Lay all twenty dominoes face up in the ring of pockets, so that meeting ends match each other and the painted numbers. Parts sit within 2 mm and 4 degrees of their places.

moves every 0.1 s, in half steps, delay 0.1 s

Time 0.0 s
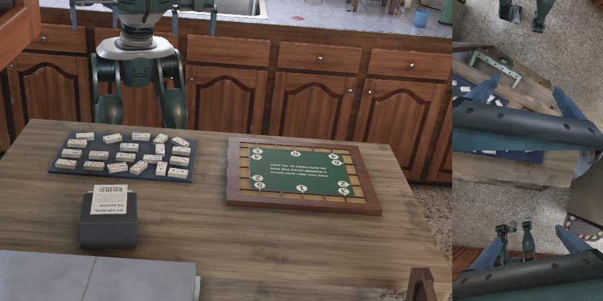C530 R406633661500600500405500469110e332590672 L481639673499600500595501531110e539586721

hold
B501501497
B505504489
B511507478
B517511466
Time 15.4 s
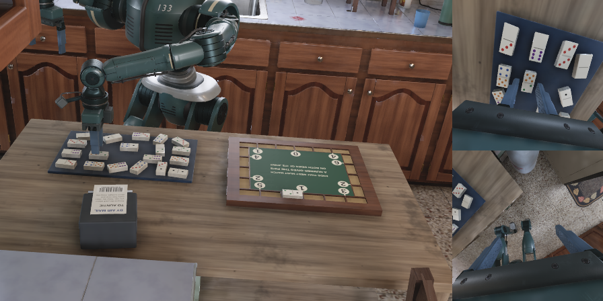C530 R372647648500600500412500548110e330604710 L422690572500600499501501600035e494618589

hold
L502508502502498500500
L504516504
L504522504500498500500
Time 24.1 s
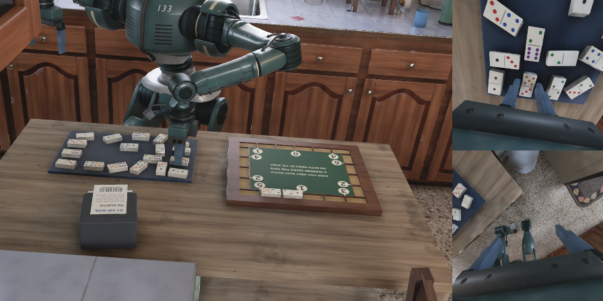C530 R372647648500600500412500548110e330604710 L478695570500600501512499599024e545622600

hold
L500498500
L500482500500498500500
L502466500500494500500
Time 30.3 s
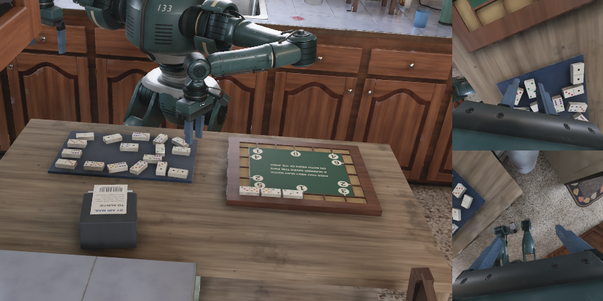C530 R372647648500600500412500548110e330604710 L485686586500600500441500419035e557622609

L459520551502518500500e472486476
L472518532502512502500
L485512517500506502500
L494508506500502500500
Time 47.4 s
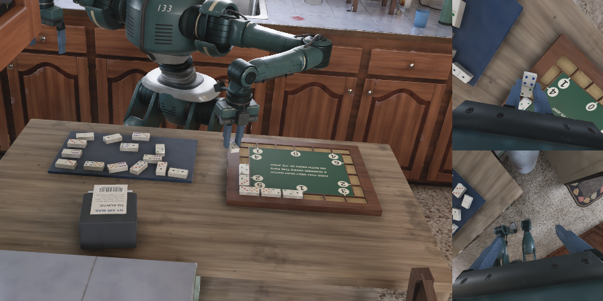C530 R372648648500600500412500548110e330604710 L517686577495600503596504527024e573631630

L531514486498544500500e503506512
L520512493498526500500
L508508495498512500500
L502504500500504500500
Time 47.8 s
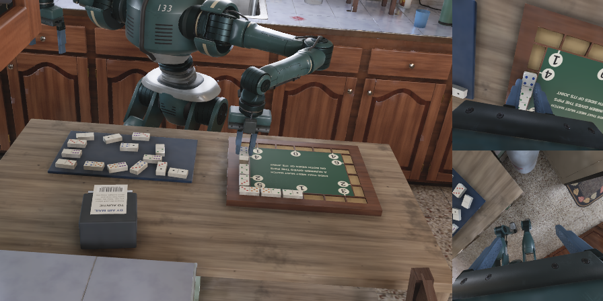C530 R372647648500600500412500548110e330604710 L523688574495600502600505499024e573632631

hold
hold
hold
L500508500
L500516500
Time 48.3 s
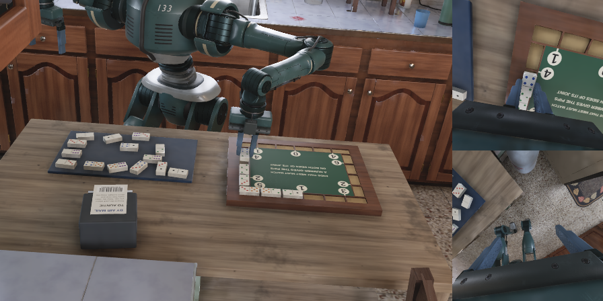C530 R372647648500600500412500548110e330604710 L523689574495600502600505498024e573632632

L500518498
L500514498
L502508498
L502506498
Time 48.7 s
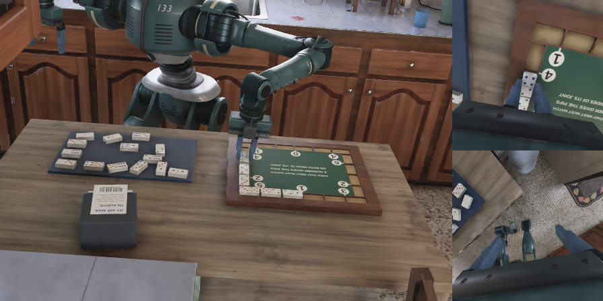C530 R372647648500600500412500548110e330604710 L523692574495600503600505498024e573632631

L502506500498500494500
L500506500495500490500
L498504502496500494500
hold
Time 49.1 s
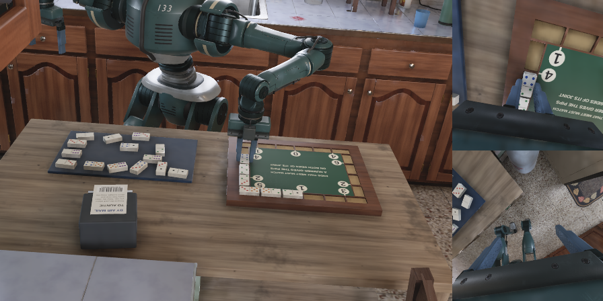C530 R372647648500600500412500548110e330604710 L524693574499600500600501498024e573632631

hold
hold
L500502500500500500511
hold
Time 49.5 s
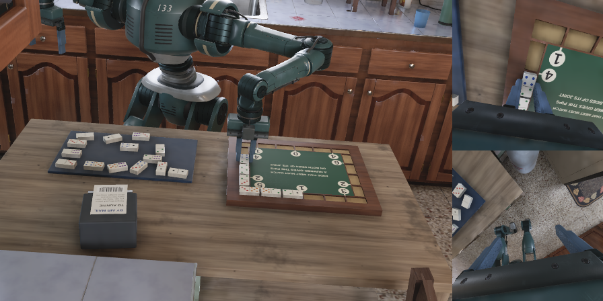C530 R372647648500600500412500548110e330604710 L524693574500600499600500497024e573632631

hold
hold
L500492500
L498478500502498500500
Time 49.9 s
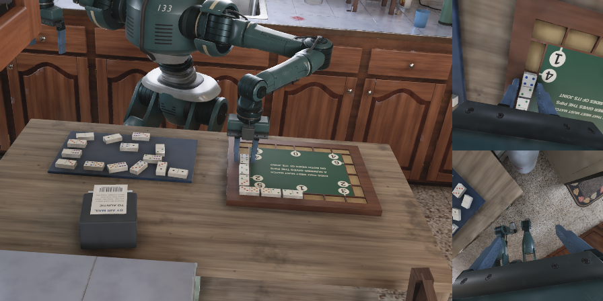C530 R372647648500600500412500548110e330604710 L524694574500600499600500497035e573632631

L488468495502488500500
L473464488500474500500
L453470481500456500500
L430478473500436500500
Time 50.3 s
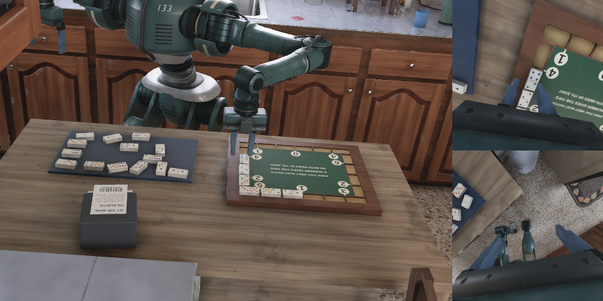C530 R372647648500600500412500548110e330604710 L519687572500600500599500512035e572631628

L413488464500422498500
L403496460502412500500
L399502459500406500500e427470423
L401508458500406500500e421472429
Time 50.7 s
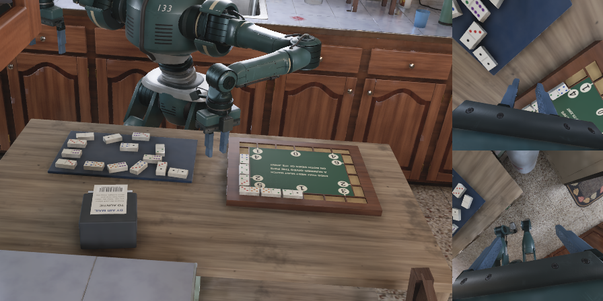C530 R372647648500600500412500548110e330604710 L500685564500600501576500565035e561626613

L409512462500414500500
L422518469500428500500
L442518476498446500500
L465518484498464500500
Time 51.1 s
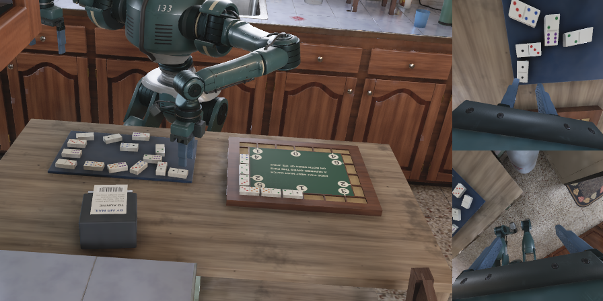C530 R372647648500600500412500548110e330604710 L481688557500600501527499596035e545622600

L483514491500482502500
L494506496500494502500
hold
hold
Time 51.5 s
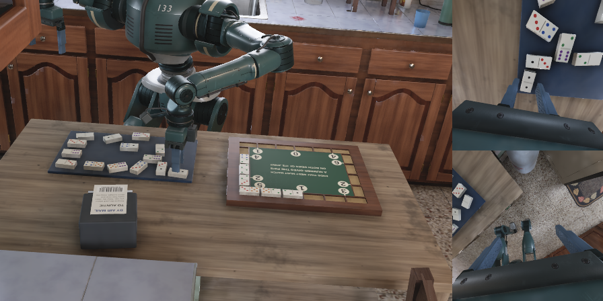C530 R372647648500600500412500548110e330604710 L478690555500600500515500599035e540622597

hold
hold
L502508500
L502516500500502498500
L502522500
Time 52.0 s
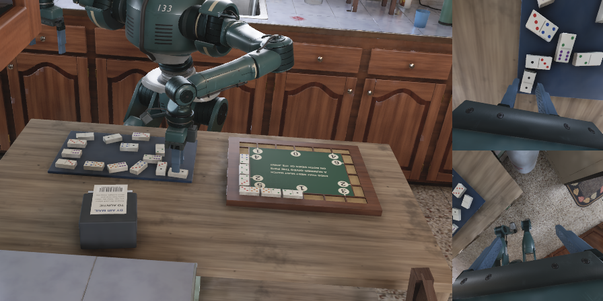C530 R372647648500600500412500548110e330604710 L478691555500600500515500599035e540622597

L502520500
L500514500
L500508500500500500480
hold
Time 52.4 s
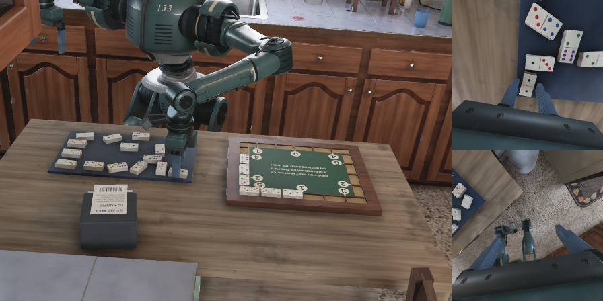C530 R372647648500600500412500548110e330604710 L478695555500600500516500599033e539624596

L500502500
hold
L500498500
L502482502
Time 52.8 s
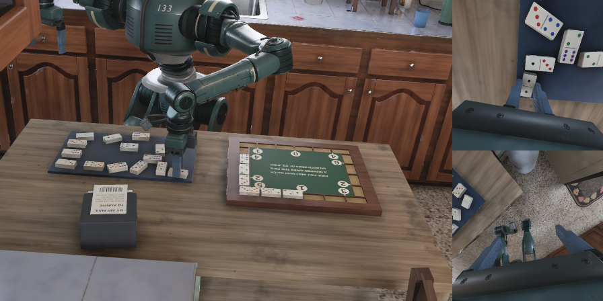C530 R372647648500600500412500548110e330604710 L478695555501600500516500599024e539624596

L504466506
L517460515500498500500
L532462528500496500500
L551470547502496502500
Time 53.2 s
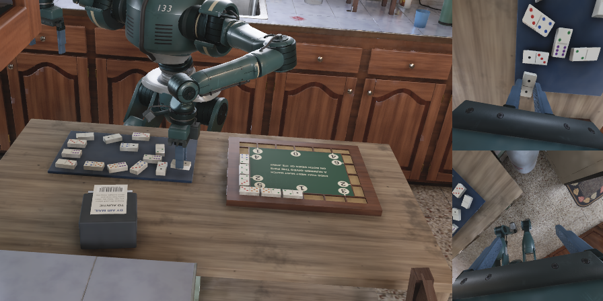C530 R372647648500600500412500548110e330604710 L481689557500600500515500599024e542622598

L568480562502494502500
L581490571504494502500
L585496576504494500500
L587500578504494500500
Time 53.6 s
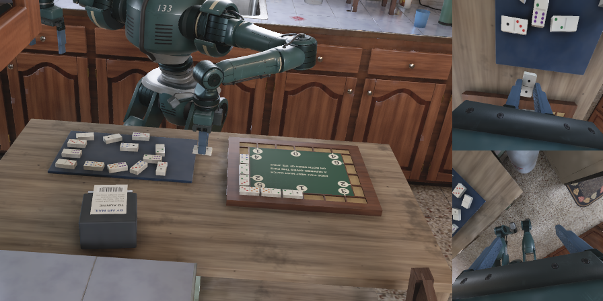C530 R372647648500600500412500548110e330604710 L496684571499600501511499599024e558624609

L587504576504494500500
L587508576504494502500
L583510575504494502500e551544611
L573514565504494500500
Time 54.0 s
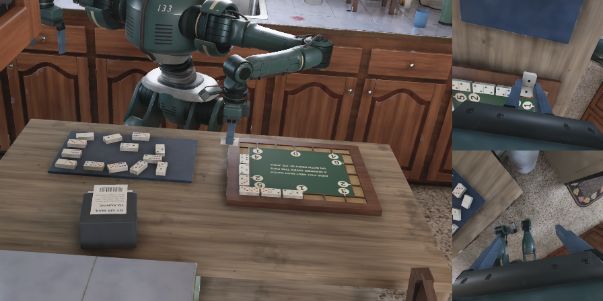C530 R372647648500600500412500548110e330604710 L515685588498600503506497600024e573631630

L556516552504494500500
L538516536
L523514520
L511508509
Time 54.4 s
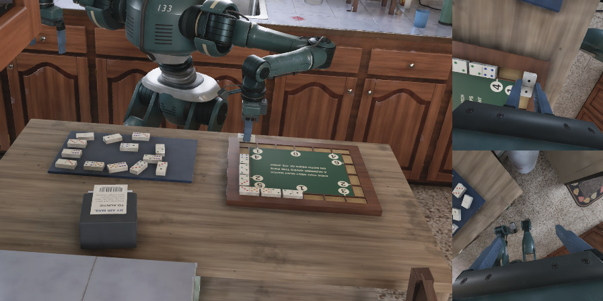C530 R372647648500600500412500548110e330604710 L526688598498600505503495600024e579638649

hold
L500500498
hold
hold
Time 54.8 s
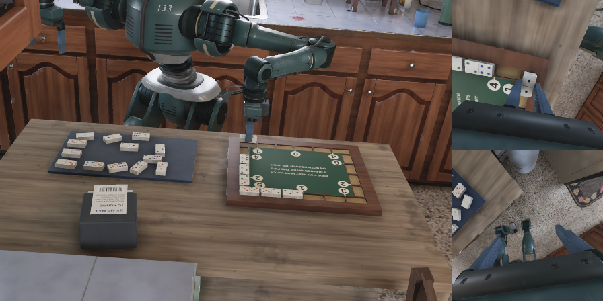C530 R372647648500600500412500548110e330604710 L527689598498600505503495600024e579638651

hold
L502508500
L502514500500498500500
L502516500
L502514500
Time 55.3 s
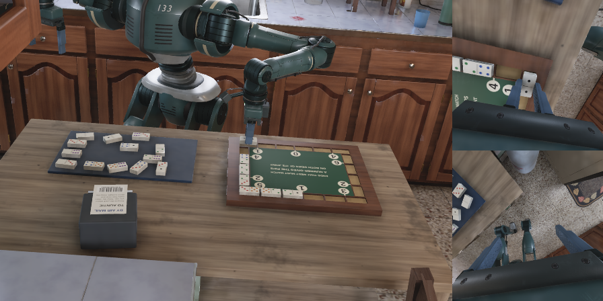C530 R372647648500600500412500548110e330604710 L527691598498600505502495600024e579638651

L502510498
L502506498498500500500
L500504498496500498500e500508504
L500504500494500494500
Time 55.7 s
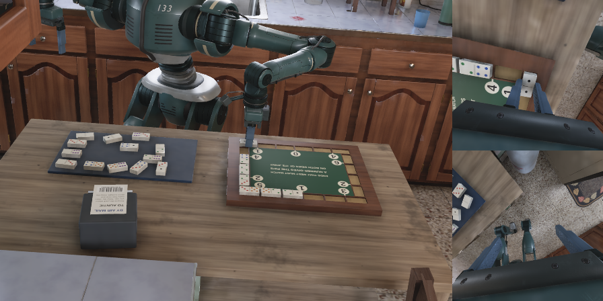C530 R372647648500600500412500548110e330604710 L528693598498600504502496600024e579637651

L500504500494500496500
hold
hold
L500504500502500500511
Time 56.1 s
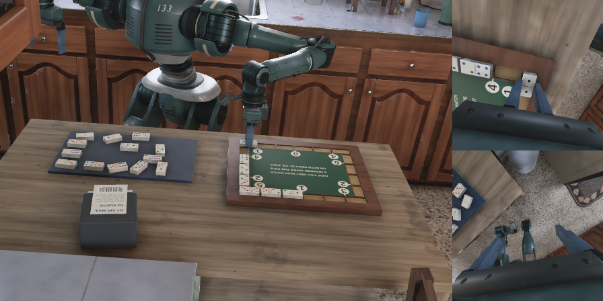C530 R372647648500600500412500548110e330604710 L528693598501600501502499600024e579638652

hold
hold
hold
L498496500
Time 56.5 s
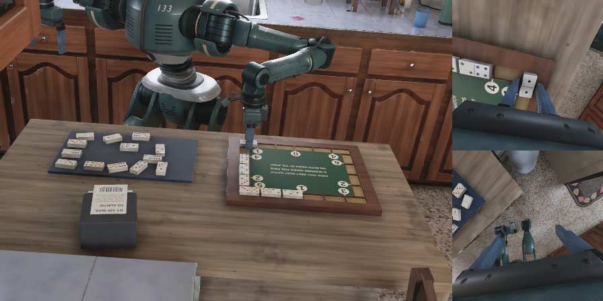C530 R372647648500600500412500548110e330604710 L528694598501600502502498600035e579638652

L498484498
L496470496500496500500
L479466487500484500500
L460468475500470500500
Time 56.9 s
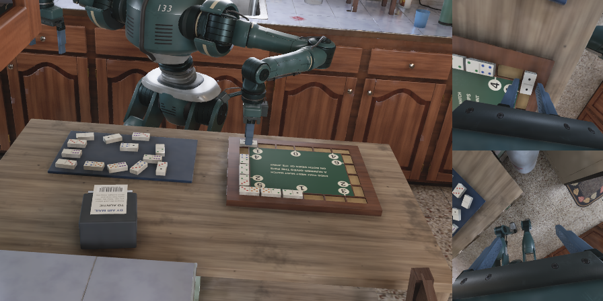C530 R372647648500600500412500548110e330604710 L527689597500600502499498600035e579638651

L437476458500452498500
L416482447498436498500
L402490438498426498500
L395494433500420500500
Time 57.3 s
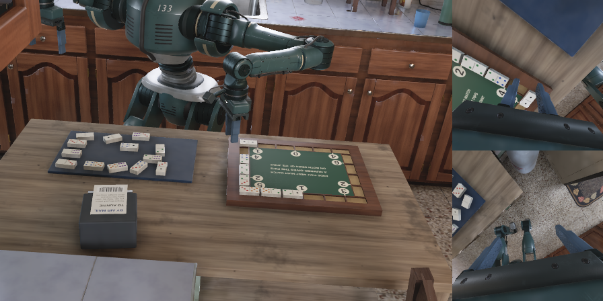C530 R372647648500600500412500548110e330604710 L511685588501600501461500592035e574632633

L391498431498416500500e416454389
L389502431498416500500
L391506429498418500500
L397512433498422500500
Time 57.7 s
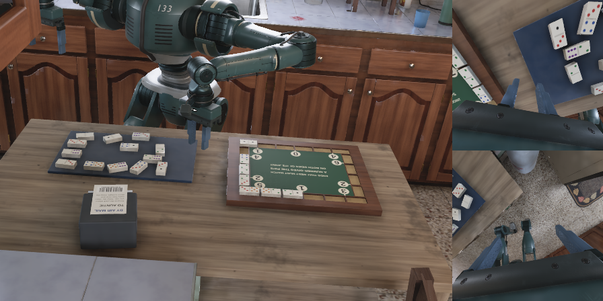C530 R372647648500600500412500548110e330604710 L488685573501600501415500553035e557623609

L412516444498432500500
L429518455498444502500
L452520467498460502500
L473518480498476500500
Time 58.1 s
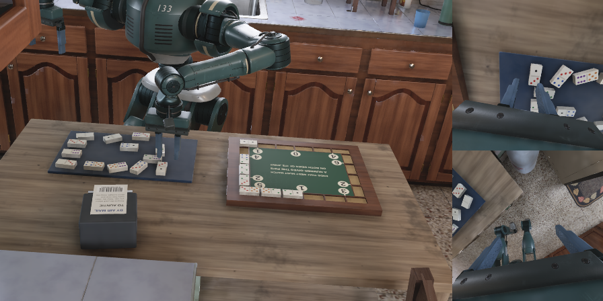C530 R372647648500600500412500548110e330604710 L469688562500600500400500509035e537620596

L487512489
hold
hold
L500500502500500500500
hold
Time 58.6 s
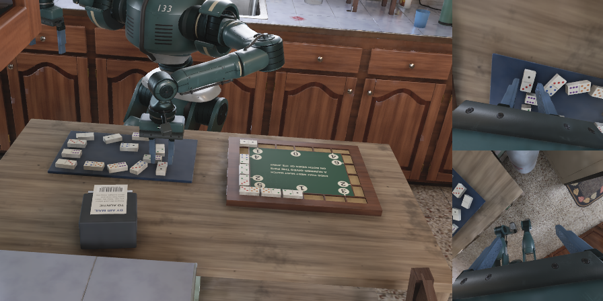C530 R372647648500600500412500548110e330604710 L467691560500600500400500502035e533621594

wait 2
L500508500
L500516500500498502500
L500520500
L500518500
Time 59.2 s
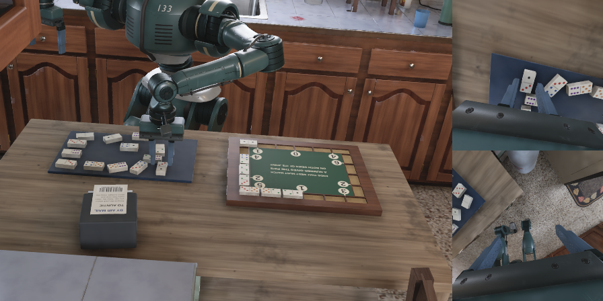C530 R372647648500600500412500548110e330604710 L467692560500600500400500502035e533622593

L500514500
L500508500500500500480
hold
hold
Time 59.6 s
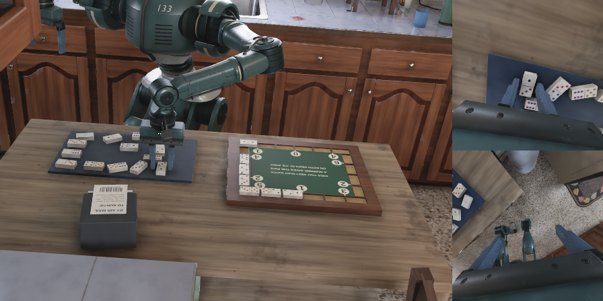C530 R372647648500600500412500548110e330604710 L467695560500600500400500501030e533623593

hold
L500498500
L502482500500502500500
L506464498500504500500
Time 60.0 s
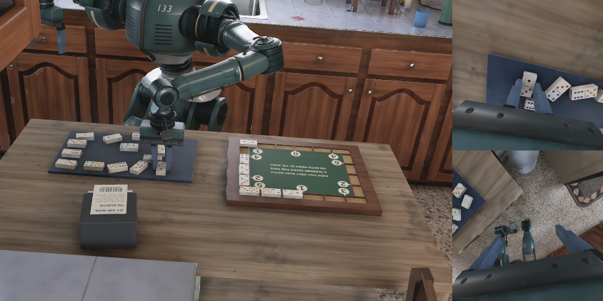C530 R372647648500600500412500548110e330604710 L467695560500600500400500501024e533623593

L522458495500510500500
L542462491500518500500e531484516
L567470484500530500500
L589480478498540498500
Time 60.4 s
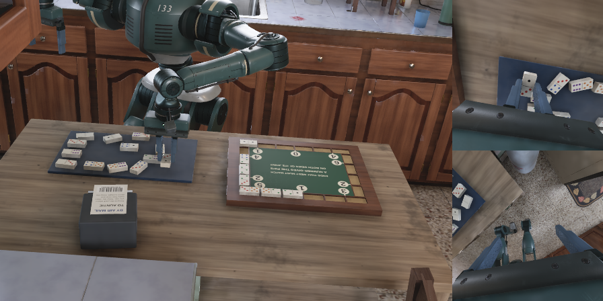C530 R372647648500600500412500548110e330604710 L472687559499600500400499509024e537620596

L602490473498546498500
L610494471498550498500
L612498470500552498500
L612500472500552498500
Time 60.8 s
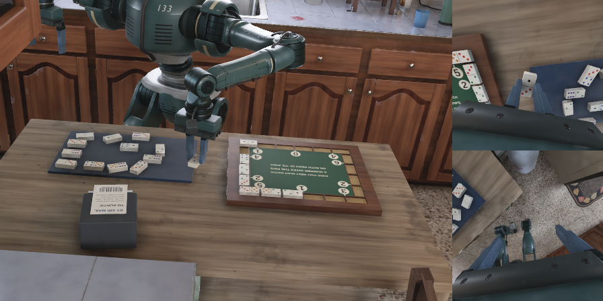C530 R372647648500600500412500548110e330604710 L493684553500600499409501541024e550622603

L614502470498554498500
L612500470498554498500
L614500470498554498500
L612502470498552498500
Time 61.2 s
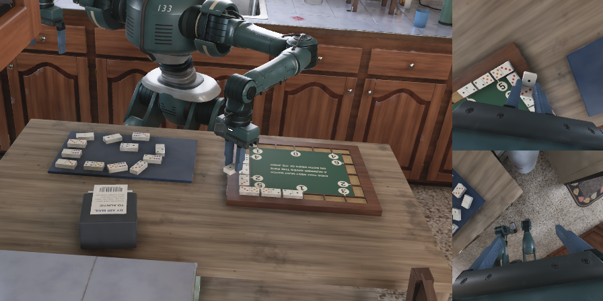C530 R372647648500600500412500548110e330604710 L518684547501600498431502573024e559625611

L612502470498552496500
L612504470498552496500
L612506470498552496500e500498504
L608510471498550496500e496494496
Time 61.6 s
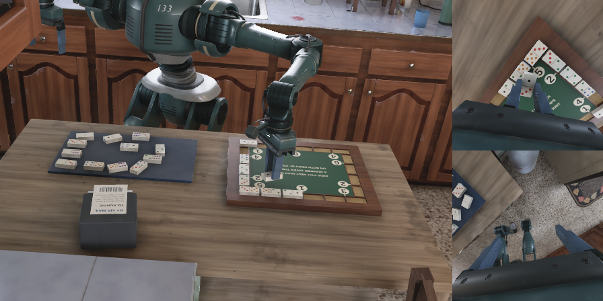C530 R372647648500600500412500548110e330604710 L543684541501600497464504593024e563627615

L592512474498544498500
L573514481500536498500
L549514487500526496500
L529512490498516498500
